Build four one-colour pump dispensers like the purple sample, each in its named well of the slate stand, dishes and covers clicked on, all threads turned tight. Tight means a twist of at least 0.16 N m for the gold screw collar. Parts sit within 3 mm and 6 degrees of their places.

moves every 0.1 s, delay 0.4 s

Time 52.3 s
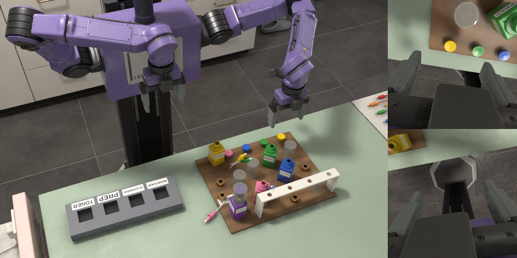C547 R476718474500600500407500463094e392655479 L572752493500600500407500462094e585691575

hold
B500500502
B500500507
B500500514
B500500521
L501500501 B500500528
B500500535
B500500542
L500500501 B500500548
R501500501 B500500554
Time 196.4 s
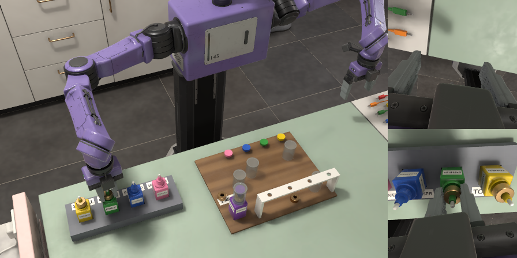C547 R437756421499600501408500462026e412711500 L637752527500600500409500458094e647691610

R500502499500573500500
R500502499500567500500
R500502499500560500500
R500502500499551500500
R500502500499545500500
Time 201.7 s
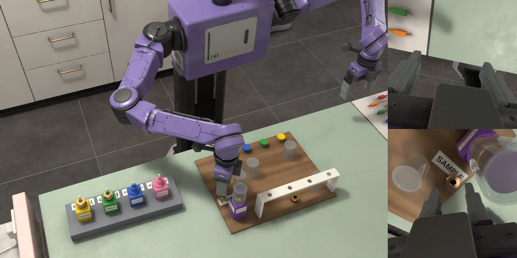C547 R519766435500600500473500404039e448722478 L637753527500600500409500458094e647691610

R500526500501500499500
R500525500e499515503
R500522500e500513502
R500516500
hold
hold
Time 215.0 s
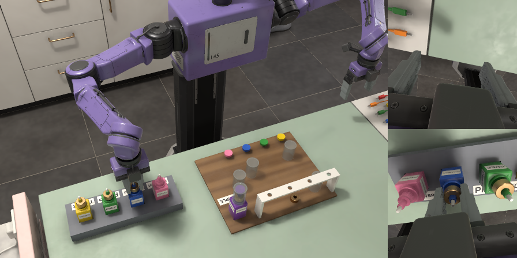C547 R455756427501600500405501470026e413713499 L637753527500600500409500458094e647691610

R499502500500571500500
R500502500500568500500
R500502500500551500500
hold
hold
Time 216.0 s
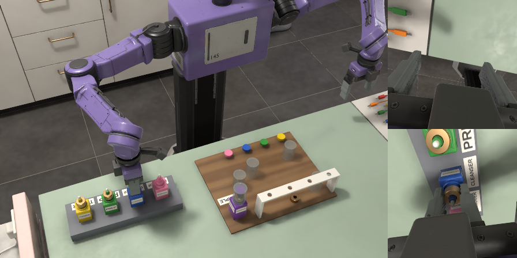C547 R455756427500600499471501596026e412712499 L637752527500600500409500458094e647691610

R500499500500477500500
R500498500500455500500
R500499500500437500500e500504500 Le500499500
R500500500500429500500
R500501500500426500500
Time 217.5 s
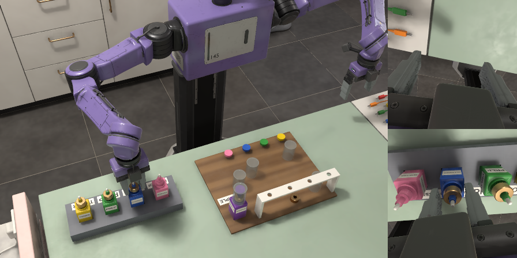C547 R455756427501600500411501455039e413714499 L637752527500600500409500458094e647691610

R500500501500425500500
R500500500500425500500
R500500500500424500500
R500500500499424500500e500505500 Le501500500
R500500500500424500500
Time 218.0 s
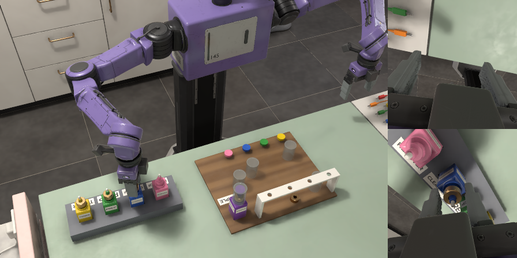C547 R455756427500600501501501400039e413714499 L637753527500600500409500458094e647691610

R500500500500425500500
R499500500500425500500
R499500501500425500500
R499500501500428500500e499503502
R500499501500447500500
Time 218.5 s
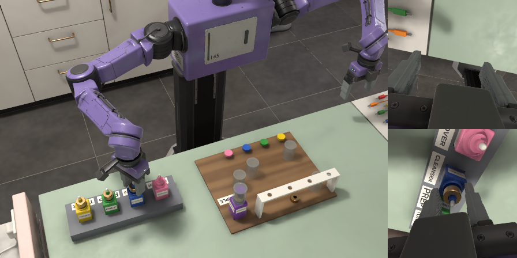C547 R455756427500600500580501440039e413716498 L637752527500600500409500458094e647691610

R500500500500469500500
hold
hold
hold
R500500500500500500461
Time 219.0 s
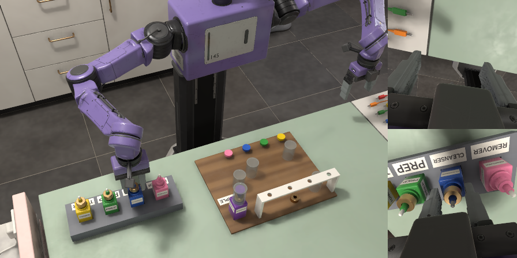C547 R455756428499600500594501535039e413717498 L637752527500600500409500458094e647691610

hold
hold
hold
hold
hold
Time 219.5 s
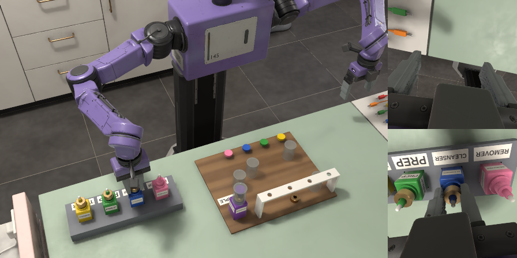C547 R455756428499600500591501541026e413717498 L637752527500600500409500458094e647691610

R500501500500508500500
R500501500500518500500
R500502500500537500500
R500502500500553500500
R500502500500566500500e500501501
R500502500500572500500
R500502499500575500500
R500502499500575500500
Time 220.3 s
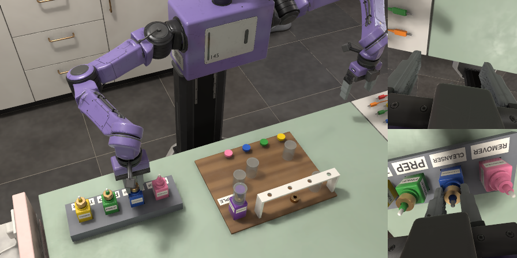C547 R455756428499600500596500527026e413717498 L637752527500600500409500458094e647691610

R500502499500575500500
R500502499500575500500
R500502499500575500500
R500502499500576500500e501498500
R500502499500576500500
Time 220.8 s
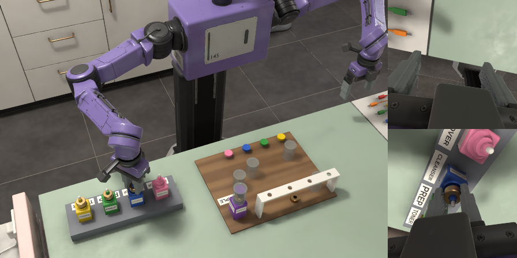C547 R455756428500600500579500439026e413716498 L637752527500600500409500458094e647691610

R500502499500576500500
R500502499500575500500
R500502499500575500500
R500502499500575500500e499499501
R499502499500575500500
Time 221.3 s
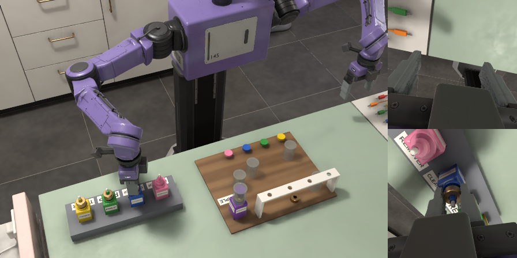C547 R455756428500600500491500400026e413715499 L637752527500600500409500458094e647691610

R499502499500575500500
R499502499500576500500
R499502499500576500500
R499502499500575500500e499500501 Le501500500
R499502500500569500500
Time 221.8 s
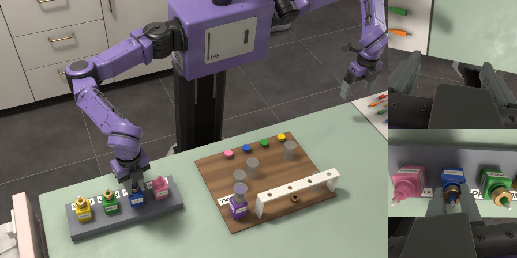C547 R455756428500600500411500454026e413714499 L637753527500600500409500458094e647692610

R499502500500561500500
R500502500499552500500
R500502500500545500500
R499502499500541500500
R499502499500538500500
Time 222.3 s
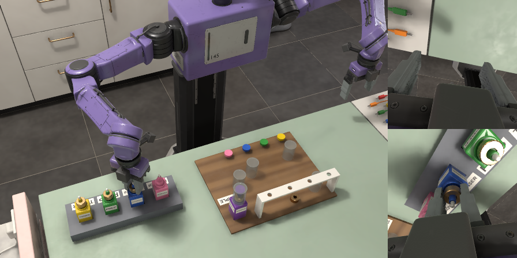C547 R455756427500600500413500550026e413713499 L637752527500600500409500458094e647692610

R499501499500528500500
R500501500
hold
hold
hold
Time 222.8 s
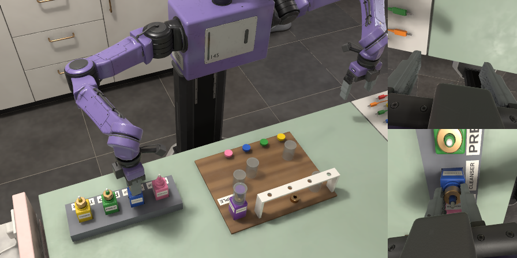C547 R455757428500600500454500589026e413712499 L637753527500600500409500458094e647692610

hold
R500501500500501500514
hold
hold
hold
hold
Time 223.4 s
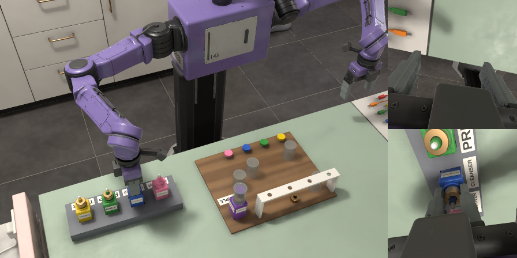C547 R455757428500600500471500596025e412712499 L637752527500600500409500458094e647692610

hold
R500487500
R500473500500499500500
R501455499499496500500
R501442499497492499500e504492496
R504433500495487499500e507490494 Le499497501
R510431501494483498500
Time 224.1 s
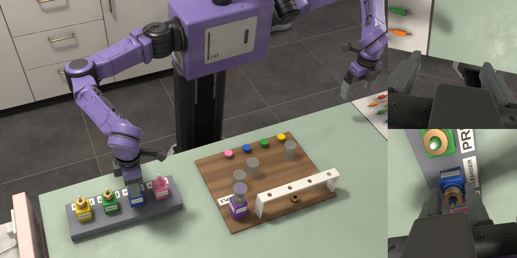C547 R455757428500600500472500596039e412712499 L637752527500600500409500458094e647692610

R524439504493480499500
R539451507492479499500
R556468511491478499500
R566481513491478499500
R572491515492479500500
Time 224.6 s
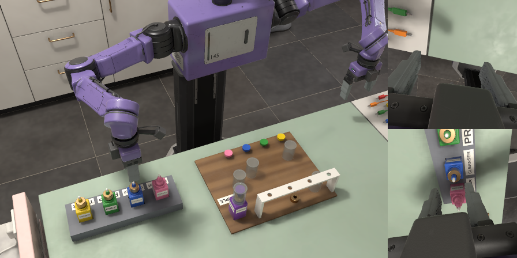C547 R455738427501600496464504593039e414709498 L637752527500600500409500458094e647691610

R574496516492480500500
R575499517492480501500
R576500517492480501500e529496480
R576500517492481501500e534498478
R576500517492481501500e538498478
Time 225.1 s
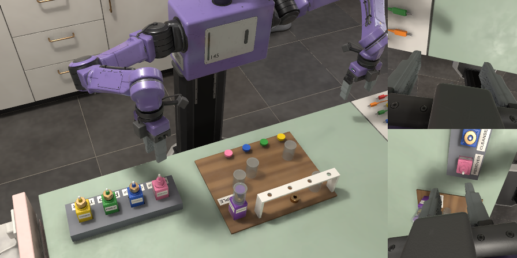C547 R473722431505599486439514578039e420704493 L637753527500600500409500458094e647691610

R576499517492481501500e543497478
R576500517491481502500e545496480
R576499517491481502500e550497481
R575499516491481502500e551497484
R575499516491481502500e556498486
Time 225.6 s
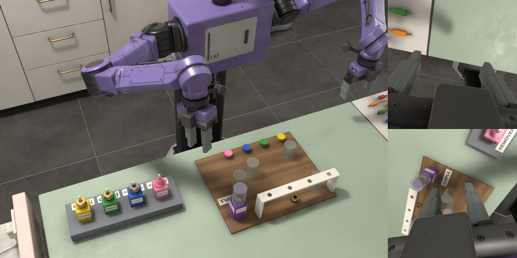C547 R502722437508597478421520558039e431702485 L637752527500600500409500458094e647691610

R575500516491482503500e559499489
R575503516490481504500e561502492
R573507516489480504500e558503496
R567518515488479505500e552512498
R558531512488479505500e543522499
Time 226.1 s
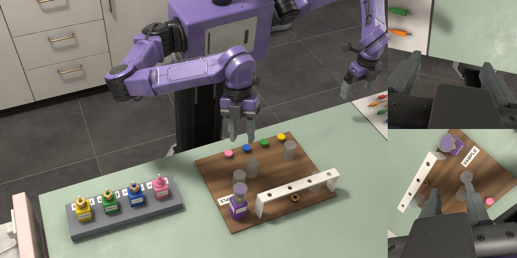C547 R531721443512594469408522533039e451701478 L637753527500600500409500458094e647691610

R541548507488480505500e526534498
R526560500488481505500e512541497
R515569491489482506500e501545499
R510571483489483506500e498544500
R510570475489483507500e498541502
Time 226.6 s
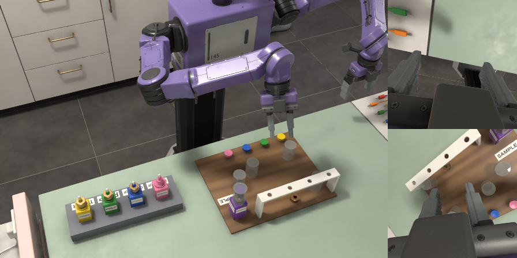C547 R561726450516590459402518502039e473703476 L637753527500600500409500458094e647691610

R510565470489483507500e500536503
R510553470490486506500e502529504
R508541475492489504500
R504525483
R501513491497497501500
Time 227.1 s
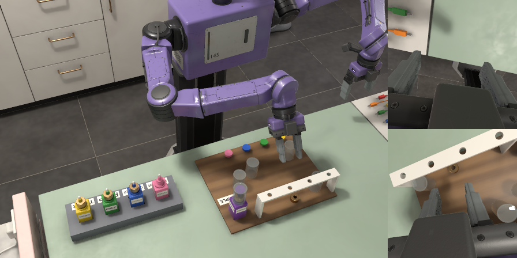C547 R569750447520585451403509477039e476718476 L637753527500600500409500458094e647691610

hold
R499502498
hold
hold
hold
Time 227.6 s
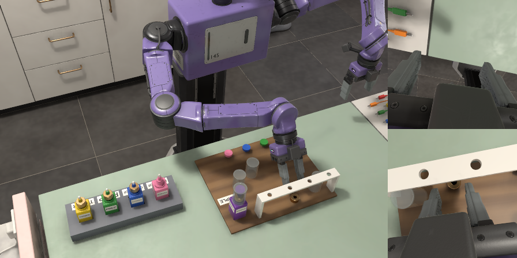C547 R573765439522581446407501463039e477726477 L637752527500600500409500458094e647691610

hold
hold
R499499499
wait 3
R500500500
hold
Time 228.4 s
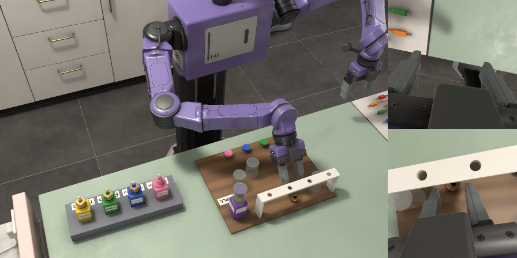C547 R573766438522581446407500463039e477726477 L637753527500600500409500458094e647691610

hold
R502507496
R504514491
R505520487
R506522486
R505521486
R505518488
R503512492e505507502
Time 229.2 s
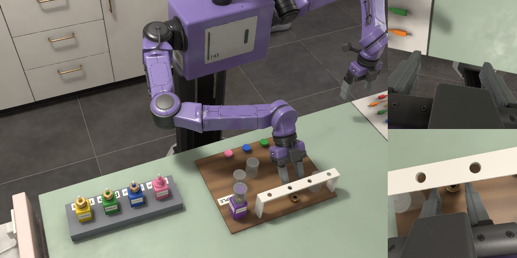C547 R573767437522581445407500463039e477727477 L637752527500600500409500458094e647691610

hold
hold
R500500499
hold
R500500500500500500461
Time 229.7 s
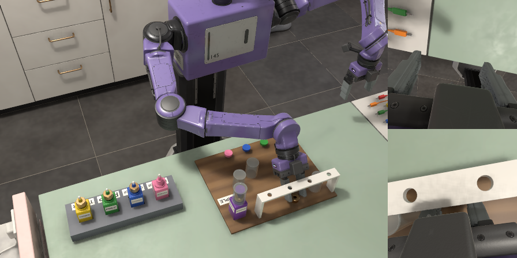C547 R575775432522581446407500463039e481729478 L637753527500600500409500458094e647691610

R500500500
hold
hold
hold
hold
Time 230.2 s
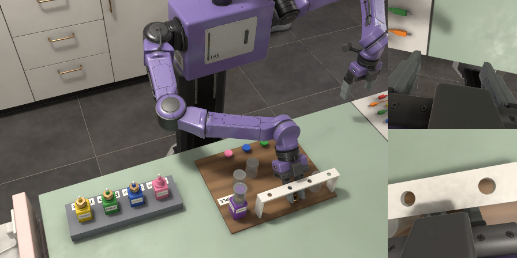C547 R575775432522581446407500463026e481730478 L637752527500600500409500458094e647691610

R497489505
R494479511
R487468517e485489495
R479464519e478487494
R464463514e465487494
R450464507e453486495
R438464500e443485498
